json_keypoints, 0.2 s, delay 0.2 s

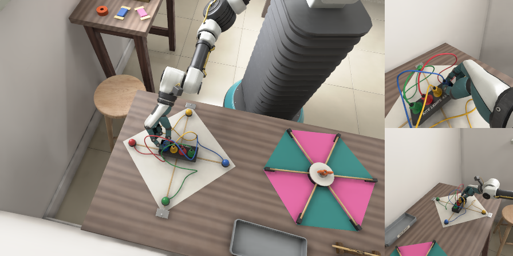R 524 -647 49, 67 29 -68, 39 -92 -1, 1, tips 17 37 123, 18 60 126, 7 45 63, -10 43 56, -22 42 51. Base. Camera 845 -591 785, -46 5 -89, 4 100 4
{"arm": {"points": [443.8, -682.3, 131.1, 520.0, -637.3, 49.3, 528.3, -656.7, 49.1], "thumb": [17.5, 36.5, 123.4], "index": [17.8, 60.1, 125.7], "middle": [6.7, 45.2, 63.1], "ring": [-10.4, 42.7, 55.9], "little": [-21.9, 41.9, 50.8]}, "base": [0.0, 0.0, 0.000]}

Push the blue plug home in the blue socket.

{"arm": {"points": [443.3, -683.4, 128.8, 518.1, -636.6, 46.5, 527.7, -659.4, 46.0], "thumb": [16.9, 34.6, 123.3], "index": [17.8, 62.6, 125.6], "middle": [6.7, 45.2, 63.2], "ring": [-10.6, 43.0, 55.9], "little": [-21.5, 41.9, 50.7]}}
